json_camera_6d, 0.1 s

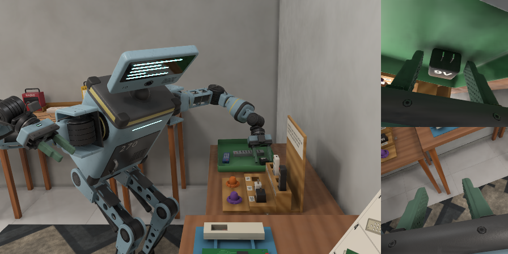R -366 77 933, 80 60 -5, -27 29 -92, 50. L 352 159 1552, 10 92 -39, 99 -7 8, 59. Base. Camera 643, -5 -96 -29
{"right": {"position": [-0.366, 0.077, 0.933], "rotation": [0.537, -0.749, -0.389, -0.269, 0.285, -0.920], "gripper": 0.050}, "left": {"position": [0.352, 0.159, 1.552], "rotation": [-0.050, 0.395, 0.917, 0.994, -0.068, 0.083], "gripper": 0.059}, "base": [0.000, 0.000, 0.000]}

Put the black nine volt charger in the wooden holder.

{"right": {"position": [-0.366, 0.077, 0.933], "rotation": [0.537, -0.749, -0.389, -0.269, 0.285, -0.920], "gripper": 0.050}, "left": {"position": [0.351, 0.158, 1.552], "rotation": [-0.056, 0.395, 0.917, 0.993, -0.071, 0.092], "gripper": 0.027}, "base": [0.000, 0.000, 0.000]}
